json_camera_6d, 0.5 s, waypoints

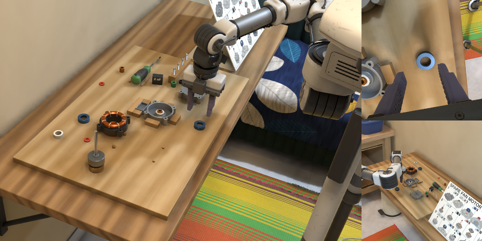R 55 -34 1405, -9 79 61, 92 30 -25, 48. Base. Camera 898, 9 -79 -60
{"arm": {"position": [0.055, -0.034, 1.405], "rotation": [0.386, -0.535, 0.752, 0.918, 0.305, -0.254], "gripper": 0.048}, "base": [0.000, 0.000, 0.000]}

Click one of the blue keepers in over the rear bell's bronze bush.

{"arm": {"position": [0.056, 0.007, 1.434], "rotation": [0.385, -0.534, 0.753, 0.918, 0.301, -0.256], "gripper": 0.048}, "base": [0.000, 0.000, 0.000]}
